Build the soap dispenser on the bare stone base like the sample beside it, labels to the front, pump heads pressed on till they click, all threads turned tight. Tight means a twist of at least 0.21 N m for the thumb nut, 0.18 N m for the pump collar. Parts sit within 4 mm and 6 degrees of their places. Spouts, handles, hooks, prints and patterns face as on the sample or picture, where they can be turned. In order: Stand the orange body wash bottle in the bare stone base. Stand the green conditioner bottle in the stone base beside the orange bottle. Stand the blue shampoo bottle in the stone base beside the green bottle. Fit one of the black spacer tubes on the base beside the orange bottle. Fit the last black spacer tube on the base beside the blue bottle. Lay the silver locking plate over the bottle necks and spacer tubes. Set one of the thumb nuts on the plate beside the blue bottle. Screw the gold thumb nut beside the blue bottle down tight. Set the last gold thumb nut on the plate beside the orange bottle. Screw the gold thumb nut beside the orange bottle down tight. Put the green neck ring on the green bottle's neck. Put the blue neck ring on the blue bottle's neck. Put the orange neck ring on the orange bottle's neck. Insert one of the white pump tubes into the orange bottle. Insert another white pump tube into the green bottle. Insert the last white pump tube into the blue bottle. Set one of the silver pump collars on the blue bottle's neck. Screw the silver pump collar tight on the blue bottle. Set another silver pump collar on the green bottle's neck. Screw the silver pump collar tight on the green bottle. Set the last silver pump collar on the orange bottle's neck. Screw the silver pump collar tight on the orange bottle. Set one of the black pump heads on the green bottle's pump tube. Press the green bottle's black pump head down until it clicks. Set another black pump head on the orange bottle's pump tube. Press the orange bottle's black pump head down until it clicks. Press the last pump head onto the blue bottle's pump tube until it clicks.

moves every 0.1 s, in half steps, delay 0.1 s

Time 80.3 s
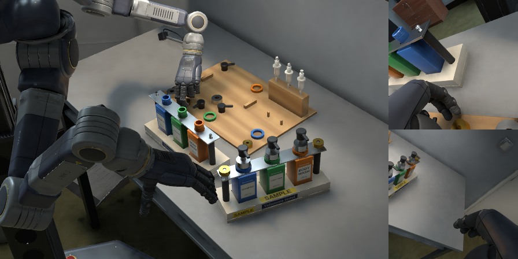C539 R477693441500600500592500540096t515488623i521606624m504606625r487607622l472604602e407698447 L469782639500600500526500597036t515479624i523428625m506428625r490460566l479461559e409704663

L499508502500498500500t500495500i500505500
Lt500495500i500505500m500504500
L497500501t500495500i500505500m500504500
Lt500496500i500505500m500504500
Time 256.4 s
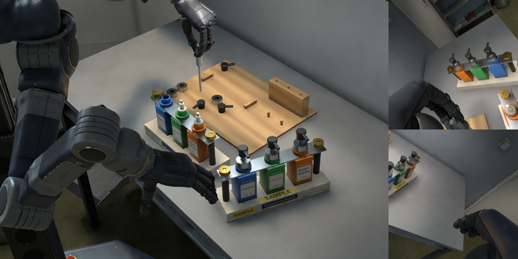C539 R477693441500600500592500540096t515488623i521606624m504606625r487607622l472604602e407698447 L482707593501600500424501565002t514462624i524442626m506449623r490457556l478458551e423694666

L451484500500536500500
L451484500499538502500
L454484500499538502500t504493498i498508497
L454484500500536500500
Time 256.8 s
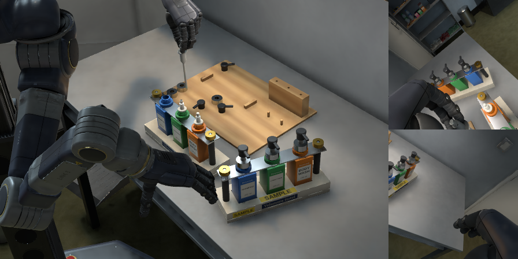C539 R477693441500600500592500540096t515488623i521606624m504606625r487607622l472604602e407697447 L472704592500600499445501584002t514463624i524442626m506449623r490457556l478458551e420692668

L454482500500536500500
L454482500502536501500
L454484500502536501500
L452484499499536502500
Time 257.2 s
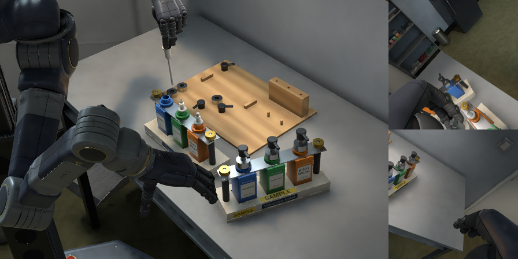C539 R477693441500600500592500540096t515488623i521606624m504606625r487607622l472604602e407697447 L464701592501600500467500594002t514463624i523442626m506449623r490457556l478458551e419691669

L452484499499536502500
L453484501500536500500e507488505
L453486501500536500500e505488506
L458494508500532500500
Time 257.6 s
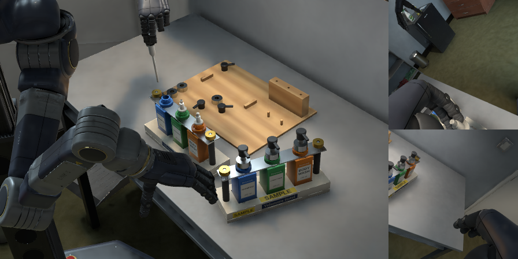C539 R477693441500600500592500540096t515488623i521606624m504606625r487607622l472604602e407698447 L454697592500600500494500600002t514463624i523442626m506449623r490457556l478458551e420690670

L482518522499514502500
L509544536501490503500
L529554539502474501500
L537554535500468500500
